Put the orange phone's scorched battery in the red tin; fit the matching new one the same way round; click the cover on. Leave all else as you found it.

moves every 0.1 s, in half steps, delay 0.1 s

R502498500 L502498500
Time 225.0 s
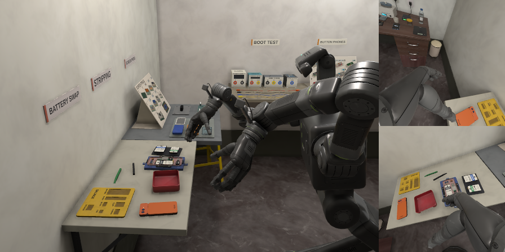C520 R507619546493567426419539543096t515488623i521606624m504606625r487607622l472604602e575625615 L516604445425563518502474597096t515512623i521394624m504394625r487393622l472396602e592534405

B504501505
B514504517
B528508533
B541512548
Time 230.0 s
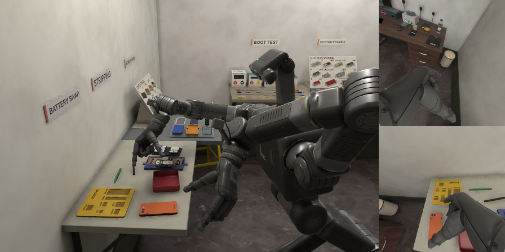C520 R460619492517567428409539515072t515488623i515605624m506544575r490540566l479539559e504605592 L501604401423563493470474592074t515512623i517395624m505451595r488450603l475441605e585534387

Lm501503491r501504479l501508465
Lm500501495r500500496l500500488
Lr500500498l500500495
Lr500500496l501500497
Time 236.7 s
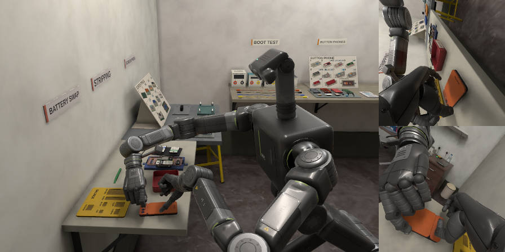C520 R458654471519596481507479402011t517528606i518565607m507543574r490540566l479539560e494616562 L473653476433574496508501400053t515500624i515407625m506457574r490460566l479461559e533627382

hold
hold
R502504500t500498500i499502500 L494504501
R504512500 L486510500
R504520500i500502500 L475516497502500500500
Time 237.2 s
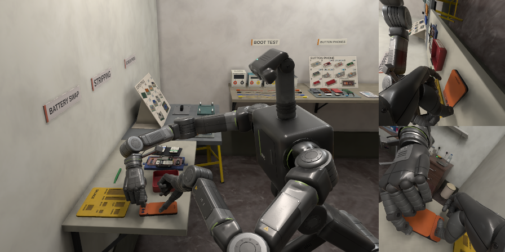C520 R458655471519596481507479402012t517528606i517566607m507543574r490540566l479539560e494616562 L472654476433574496508501400053t515500624i515407625m506457574r490460566l479461559e533627382

R504524502500498502500e500506498 L470520497
R504522502 L474522499
R502518502 L484520500
R502516500 L492512501
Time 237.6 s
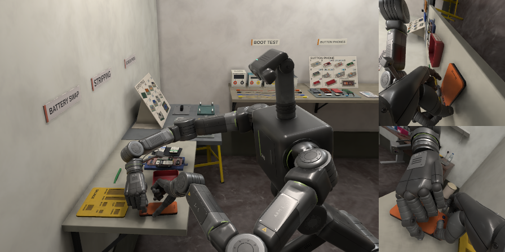C520 R458660471519596481508479403014t517527606i517567607m507543574r490540566l479539560e494618562 L466658475434575496508502400053t515500624i515407625m506457574r490460566l479461559e532629384

R502516500 L496506500500500502500t500497500i500503500
R502522502 Lt500492500i500509500
R504524502 Lt500488500i500513500
R504524500 Lt501488500i500506500
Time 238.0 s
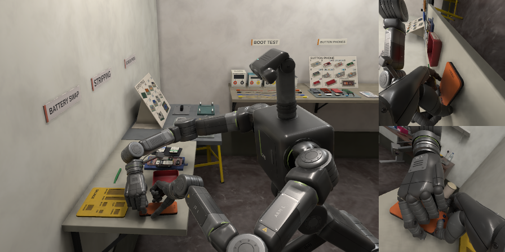C520 R458661471518597481508480402013t518527605i517567607m507543574r490540566l479539560e494619562 L465660476433574496508502400046t514496624i515413625m506457574r490460566l479461559e532630384

R504524500t499498502 Lt501500500i500501500
Lt502488500i501514500m500500498r500499499l500500499
Lt504475498i503527497m500500497r500500497l501500497
Rt498497503 Lt505464494i504535493m500500497
Lm500500497r500500497
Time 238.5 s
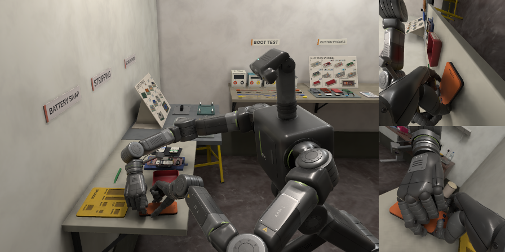C520 R458661471518597482508481402013t518528605i517567607m507543574r490540566l479539560e494618561 L465660476433574496508502400041t513493624i515417626m506456572r490460564l479461558e532630384

Lt504464493i503535492m500500497r500500497l501500497
Rt497496503 L500496500m500500497
L500492500m500500497r500500497
Rt497496504 L500488500m500500497r500500497l500500498
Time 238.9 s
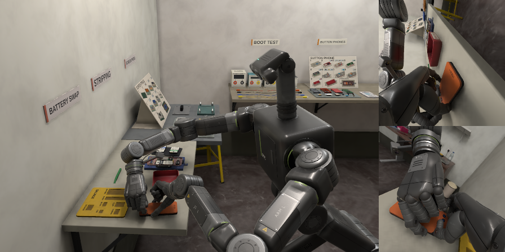C520 R458661471518597482508481402013t518527605i517567607m507543574r490540566l479539560e494619561 L465659476433574496508502400040t514492624i515417626m506456569r490460561l480461555e532630384

L500486500
Rt496496504 L500482500m500500497r500499498l500499498
L502480500
L504490502t502472493i503523493m500500497r499499499l500499499
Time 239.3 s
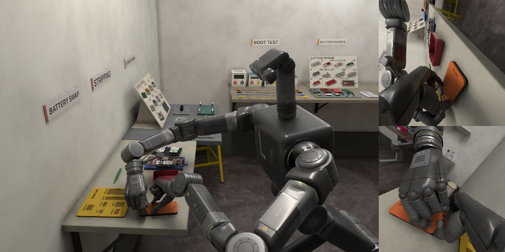C520 R458661471518597482508481402013t518527606i517567607m507543574r490540566l479539560e494618561 L465657474433574496508502400015t515480624i517442621m506456565r491460558l479460552e532629384

Rt496496504 L503488510t499507501i497474506m500500507r500500506l500501505
Lt499523504i497470507
hold
Rt496494504 Lm500500505l500501502
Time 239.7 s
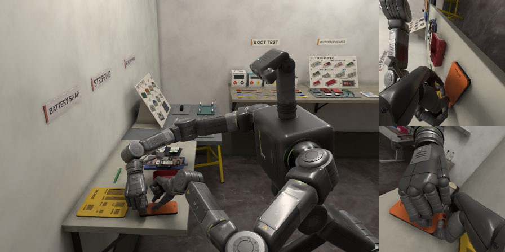C520 R458661471518597482508480402013t517528606i517567607m507543574r490540566l479539560e494619562 L465656476433574497508502400025t515481624i515425625m506457571r491460563l479461557e531628384

R500500500500500500500 Lm500500503r499500502l500500502
hold
Lr500500502
L502496502l500500501
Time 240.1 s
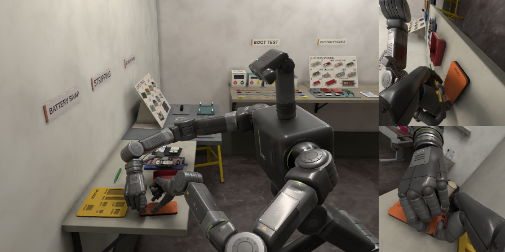C520 R458660471517597483508481402015t516525608i517567607m507543574r490540566l479539560e494618561 L465656475433574497508502400032t515486624i515421625m506457574r490460565l478461559e531628384

Lr500500501
Rt499497501 Lt500501500i500499500
R502502500t500498501 Lt500506500i500493500
R502498502 Lt500512500i500488500
Rt501499500 L502500502t500512500i500488500
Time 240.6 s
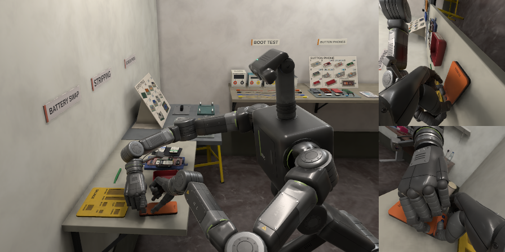C520 R458660471517597482508481402016t515525608i517567607m507543574r490540566l479539560e494618562 L465656475433574497508502400035t515487624i515419625m506457574r490460566l478461560e531628384

R504502502498500498500 L504500502
R506506501496500496500t502500499 L504502502
R506510501
R504514502t502500500 L502504500
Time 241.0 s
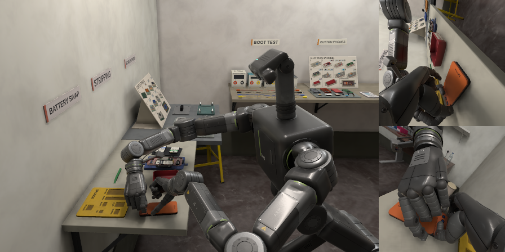C520 R458660471518596481508479402016t515525607i517567607m507543574r490540566l479539560e494619562 L465656476433574497508502400052t515499624i515407625m506457574r490460566l478461560e531628384

R504518500 L502504500
R504522500t502500501 L500506500500498500500
R506528499 L500508500
R506536499 L500510500
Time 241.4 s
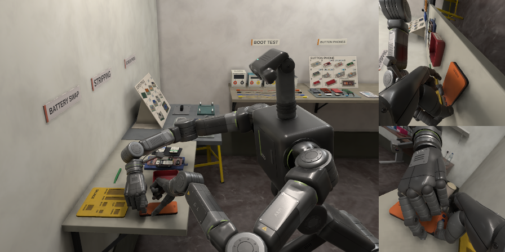C520 R458660471518596481508479403014t516526606i517567607m507543574r490540566l479539560e494619562 L466657476433574496508502400053t515500624i515407625m506457574r490460566l478461560e532629384

R506542497t502499502 L498510500
R508544497 L498510500
R510548497 L498508500
R510548497496498496500t500498503
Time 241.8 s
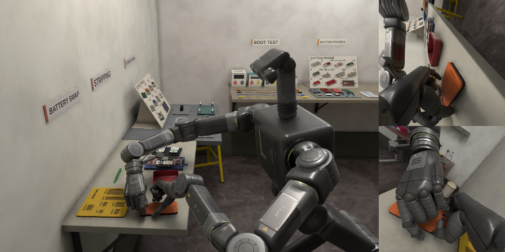C520 R457661471517597482508480402013t518527605i517567607m507543574r490540566l479539560e494619561 L466659476433574496509502400053t515500624i515407625m506457574r490460566l478461560e532630385

Rt500497503
Lt501494501i500505500
Rt499497504 Lt501488500i500510500
Rt499496504 Lt501486500i500513500
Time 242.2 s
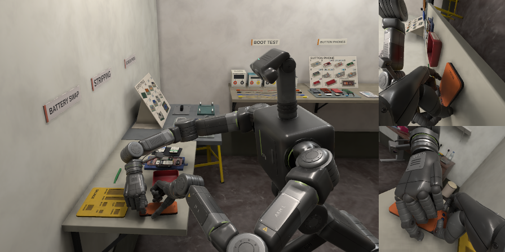C520 R457661472517597483508481402013t518528605i517567607m507543574r490540566l479539560e494619561 L466660476433574496509502400052t514499624i515408625m506457574r490460566l478461560e532630385

Lt502492500i500506500
Rt498496504 Lt502481499i501515499m500500497r500500498l501499498
Lt504467496i503530496r500500497
Lt504460493i503536493m500500497l501499497
Lt505458491i504538490m500500497r500500497
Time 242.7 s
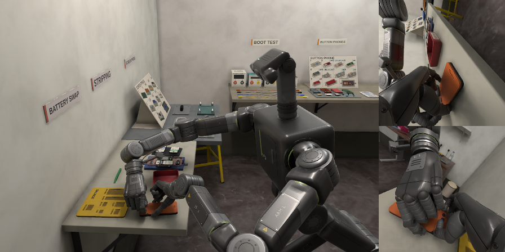C520 R457661471517597483508481402013t518527605i517567607m507543574r490540566l479539560e494619561 L466660476433574496509502400041t513493624i515417625m506457572r490460564l479461558e532630385

Rt498496505 L498500498t505457490m500500497r500500497l501500498
Lm500500497l500500498
Rt497495505 Lm500500497r500500497l500500498
hold
Lt504458490m500500497r500499497l500499498
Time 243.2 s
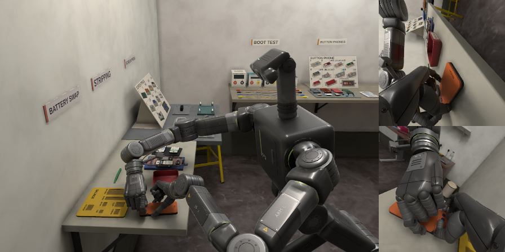C520 R457661471517597482508481402013t518527605i517567607m507543574r490540566l479539560e494619561 L466660476433574496509502400040t514492624i516417626m506456567r490460560l479460555e532630384

Rt497495505
Lm500500497r500499498l500499498
hold
Rt497495505 L498498500
L498496500m500498499r500499499l500499499
L498494500
L498492500
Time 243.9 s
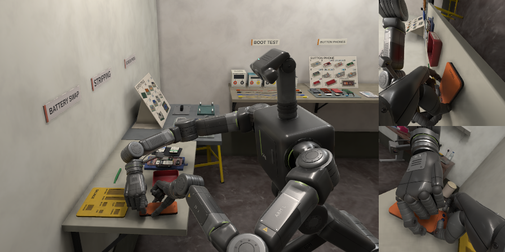C520 R458661471517597482508481402014t517526605i517567607m507543574r490540566l479539560e494619561 L466659476433574496509502400040t514492624i516417626m506456563r490459557l478459552e532630384

L498490500r499499499
L498488500
L500488500
Rt496496505 L500486500
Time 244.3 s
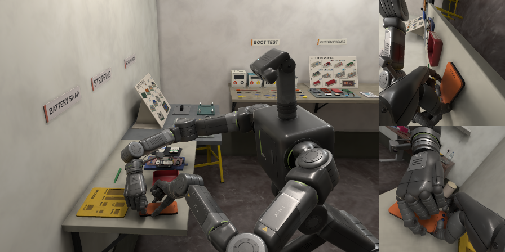C520 R457661471517597482508481402014t518526605i517567607m507543574r490540566l479539560e494619561 L465659476433574496509502400041t515492625i516417626m506455563r490458556l478458551e532630385

hold
L500498498t504467492i502530492
Lt503476495i501522495r500499499l500500499
Lt503483497i501514497
L498500498t503487498i501511498
hold
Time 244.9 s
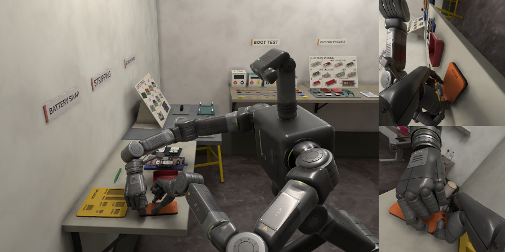C520 R458661471517597482508481402014t517526605i517567607m507543574r490540566l479539560e494619561 L466658476433574496508502400030t513485624i516423625m506455563r490457555l478458550e532629384

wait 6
Lt502487498l500500501
L498500498t502492499i500506499m500501502r500501502
L498498498t502503500i500496500m500501506r500501504l501501503
Lt502512500i500487500m500502509r501504507l502503506
Lt501515500i499484500m500500507r500502505l501502505
Lm500500506
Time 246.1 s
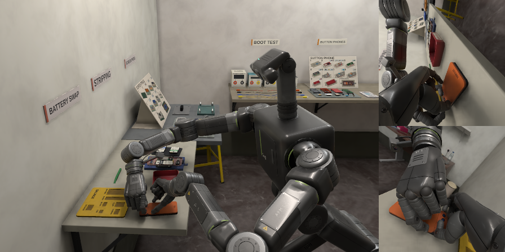C520 R458661471517597482508481402014t517527605i517567607m507543574r490540566l479539560e494619561 L466657476433574496508502400034t515487624i516419625m506456568r490458559l478459553e532629384

Lt500505500i500495500r500500502l500500502
Lr500500502
Lr500500502l500500502
Li500501500r500500502
Lr500500502l500500502
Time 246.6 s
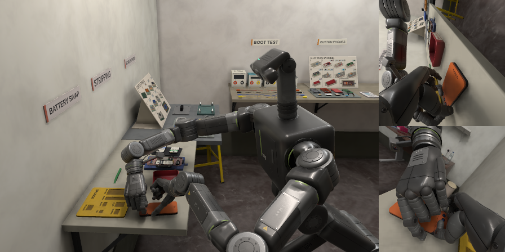C520 R458661471517597482508481402014t517527605i517567607m507543574r490540566l479539560e494619561 L466657476433574496509502400052t515499624i515407625m506456574r490460564l478461558e532629384

Lr500500502l501500501
L496504496
hold
hold
L496502498
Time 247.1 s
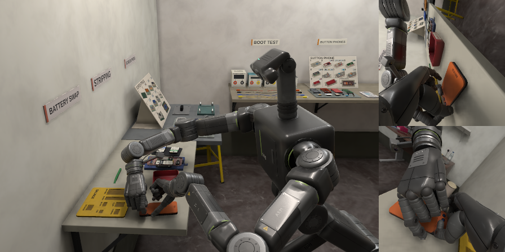C520 R458661471517597482508481402014t517527605i517567607m507543574r490540566l479539560e494619561 L465658475433574496509502400052t515499624i515408625m506456574r490460566l479461559e532629384

hold
L496504498
L496506498
Rt498495505 L496510498
L496512498
L496510498
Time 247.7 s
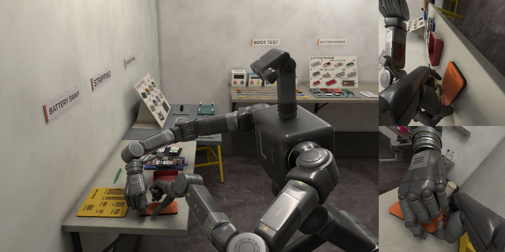C520 R458661471517597482508481402014t517526605i517567607m507543574r490540566l479539560e494619561 L465658475433574496509502400052t515499624i515408625m506456574r490460566l479461559e532630384

L496508498
hold
hold
Lt502498500i500501500
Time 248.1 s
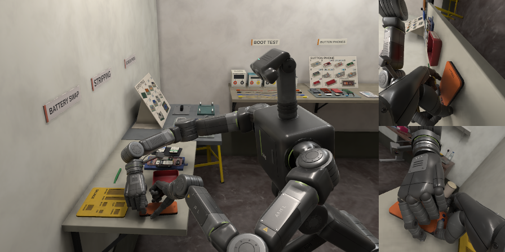C520 R458661471517597482508481402014t517526605i517567607m507543574r490540566l479539560e494619561 L465660476433574496509502400052t513499624i515408625m506456574r490460566l479461559e532630385

Lt502493500i500507500
Lt502488500i500512500
Lt502488500i500511500
Lt502493500i500505500r500500499
Lt503482499i502517499m500500497r500500497l500500498
Lt504469496i503530495
Lt504465494i503534493m500500497r500500497l501500497
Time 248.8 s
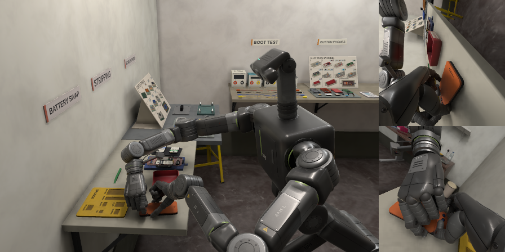C520 R458661471517597482508481402014t517526605i517567607m507543574r490540566l479539560e494619561 L465660475433574496509502400042t513493624i515415625m506456573r490460565l479461559e532630385

Lt504463493i503535492m500500497r500500497
Li503535492m500500497l501499498
Lm500500497r500500497l500500498
Rt498496505 Lm500500497l500500498
Lm500500497r500500497l500500498
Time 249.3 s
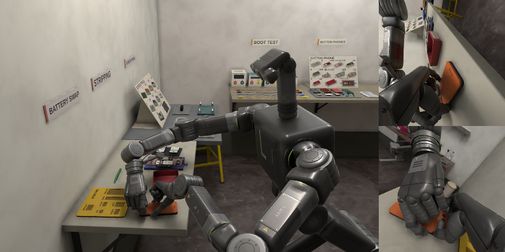C520 R458661471517597482508481402014t517526605i517567607m507543574r490540566l479539560e494619561 L465660475433574496509502400040t513491624i515416625m506456568r490460560l479460555e532630385

hold
Lm500500497r500499498l500499498
hold
L498500498
L498498498m500499499r500499499l500499499
L496496498
hold
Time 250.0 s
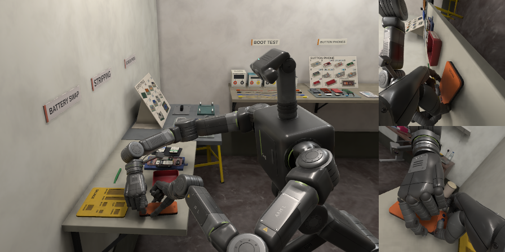C520 R458661471517597482508481402014t517527605i517567607m507543574r490540566l479539560e494619561 L465660475433574496509502400040t513491624i515416625m506456563r490459557l478459552e532630384

L498498498r499499499
Rt497495506 L498498498500500500500
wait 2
L498496498
L498494498
hold
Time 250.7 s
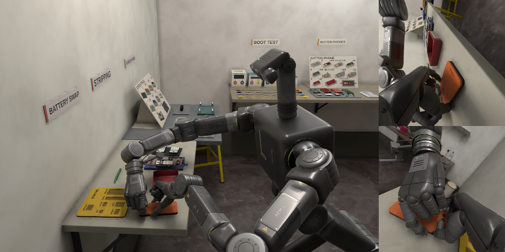C520 R458661471517597482508481402014t517527605i517567607m507543574r490540566l479539560e494619561 L465659475433574495508502400041t514491624i515416625m506455563r490458556l478458551e532630385

hold
L498492498
hold
L500492498
hold
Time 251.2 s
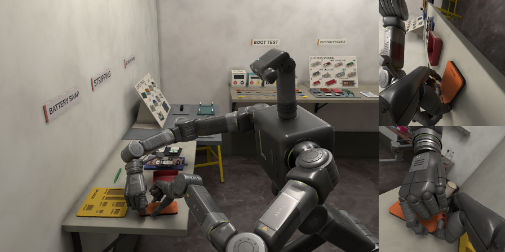C520 R458661471517597482508480402013t517527605i517567607m507543574r490540566l479539560e494619561 L465659475433574495508502400041t515491624i516416626m506455563r490458556l478458551e532629385

Rt497494506 Lt503470492i503529492r500499499l500500499
L500504498t502478496i502521496m500500499
R508546499 Lt502482497i502517497
R508528499 L500502498500500502500t503490499i502510499m500501502r500501502l500501501
R508508499t497494506 L500502498500500504500t502504501i501496501m500502507r500502506l501501503
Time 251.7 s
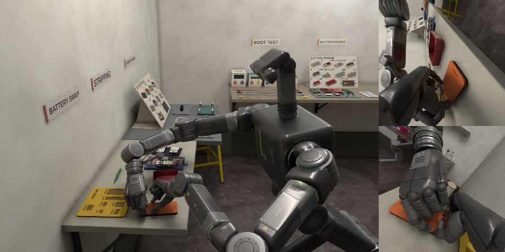C520 R458661471517597482508481402013t517527606i517567607m507543574r490540566l479539560e494619561 L465658475433574496508502400030t513484624i515423625m506455562r490457555l478458551e532629384

R506500499 L500500498499500506500t501514500i500487500m500500508r500502509l501502507
R504498500496500498500t499494504 L502498498499500510500t501516500i500484500m500499508l501501505
R506500497497502508500 L502498500497500512500t501517499i500487499m500500506
R507502493496504521500t500496501 L504500502498500514500t501507499i500495499r500500502l500500502
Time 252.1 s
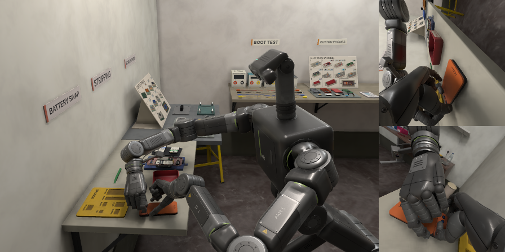C520 R458659471518597481508480402016t515524610i517567607m507543574r490540566l479539560e494619562 L464657475428570495508502400049t515496625i515409626m506456571r490460564l479460557e533630384

R509506491495504525500t501498500 L502502504498500514500t500501500i500500499r500500502
R507512491494504523500t502500499 L502504502500500514500t500498500i500501500l500500502
R505518493498504514500t502502498 L502504500500500514500
R504524498t502502499e502506504 L500506500500500514500
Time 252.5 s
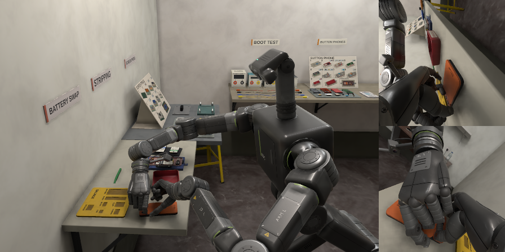C520 R458660469501598479508479403018t516522608i517567607m507543574r490540566l479539560e495619566 L464657475422562495508502400052t515499624i515408625m506457574r490460566l478460559e535634384

R504532498t502502499 L500508500499500512500l501501501
R504536498t502502501 L500510500
R504540498t502502501 L500512498500500504500
R504544500 L498514498
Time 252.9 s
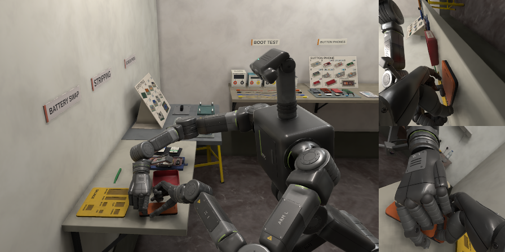C520 R458661469499598480508480402015t516525606i517567607m507543574r490540566l479539560e495619567 L464659475417556495508502400052t515499624i515408625m506457574r490460566l479461560e537637384

Rt503501502 L498512498
R506544499t503500502 L498508500
hold
hold
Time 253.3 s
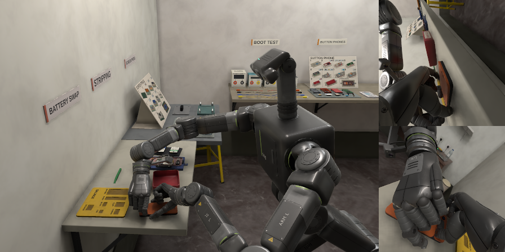C520 R458661469498598481508481402013t516527605i517567607m507543574r490540566l479539560e495618566 L464660475417555494508502400052t513499624i515408625m506457574r490460566l479461560e538639384

Rt504498503 L498502498500500498500t503496500i500504500
L498504498t503490500i500510500
Lt502494501i500502501
Rt504497503 Lt503482500i501516500m500500499r500500498l500500499
Lt504468496i503531496m500500497r500500497l500500497
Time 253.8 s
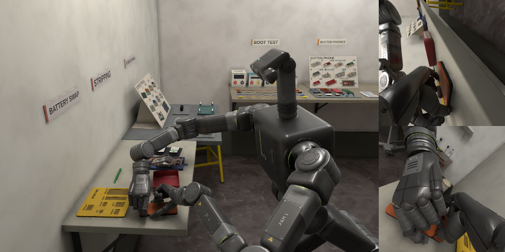C520 R458661469498598481508481402012t517528605i517567607m507543574r490540566l479539560e495618566 L464661475417556494508502400045t512495624i514413625m506457574r490460566l479461560e538639384

Lt505457491i505542490l501500497
Rt504496504 Li505539490m500500497r500500497
Lt506458490i505540489m500500497r500500497l501499497
L498506500m500500497
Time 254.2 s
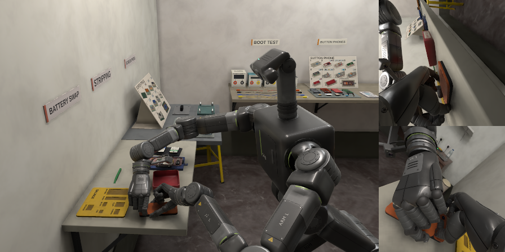C520 R458661469498598481508481402012t517528605i517567607m507543574r490540566l479539560e495618566 L464660475417555494508502400040t512491624i515416626m506457571r490460563l479461557e538639384

Rt504495504 L498504500m500500497r500500497
Lm500500497r500500497l500500498
L496502500
Rt504495505 Lm500500497r500499497l500500498
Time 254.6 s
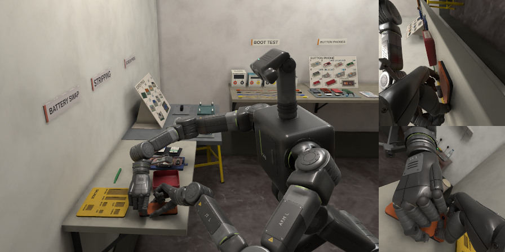C520 R458661469498598481508481402013t517527605i517567607m507543574r490540566l479539560e495618566 L464660475417556494508502400040t513491624i515416626m506456567r490460560l479460554e538639384

hold
Rt505494505 Lt505460491i504538491m500499497l500499499
hold
Lt505461491i504536491r500499499l500499499
hold
L498504500t504460491i503538491l500499499
Lr499499499
Rt505493505
